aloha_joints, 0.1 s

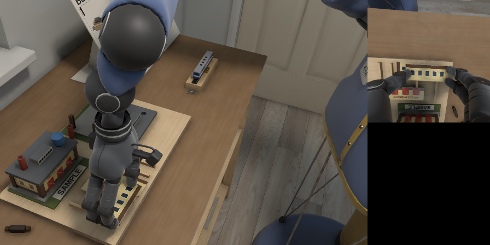R joints 114 -1 -106 94 -70 23 114, 679 236 63, 0 3 -100, 31 95 3, 81, tips 0 -53 177, 15 51 178, -15 51 178. Torso joints 499. Camera 562 670 667, 0 -74 -67, -100 -6 6
[1.994, -0.021, -1.856, 1.635, -1.221, 0.395, 1.991, 0.53, 0.000, -0.053, 0.177, 0.015, 0.051, 0.178, -0.015, 0.051, 0.178, 0.499]

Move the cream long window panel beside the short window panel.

[1.991, -0.027, -1.861, 1.631, -1.224, 0.394, 1.990, 0.43, 0.000, -0.044, 0.176, 0.015, 0.043, 0.178, -0.015, 0.044, 0.178, 0.499]
